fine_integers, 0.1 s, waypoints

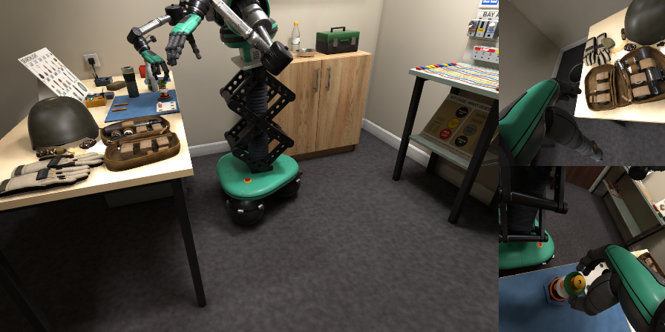R 460 -10 870, 1 -1 -100, -73 68 -1, 42, tips 15 18 124, 24 75 125, 6 75 126, -10 40 66, -21 39 60. L 346 478 1031, 0 1 -100, -85 -53 -1, 96, tips 15 12 123, 21 -106 124, 4 -106 125, -12 -107 122, -28 -104 102. Base. Camera 388 1541 1207, -19 -84 -51, -97 25 -5
45968,-1034,87016,-12514,28774,-172,4214,1468,1805,12432,2366,7533,12533,637,7505,12558,-961,4001,6612,-2146,3890,5972,34612,47800,103120,-27391,15204,45,9600,1511,1202,12308,2108,-10567,12423,402,-10621,12530,-1249,-10690,12154,-2810,-10438,10221,0,0,0

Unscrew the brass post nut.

45677,-1029,87122,471,31378,11,4243,1464,1770,12431,2363,7597,12567,635,7645,12557,-966,4004,6616,-2129,3885,5977,34604,47801,103169,-27309,15296,38,9600,1511,1202,12308,2108,-10567,12423,402,-10621,12530,-1249,-10690,12154,-2810,-10438,10221,11,4,0
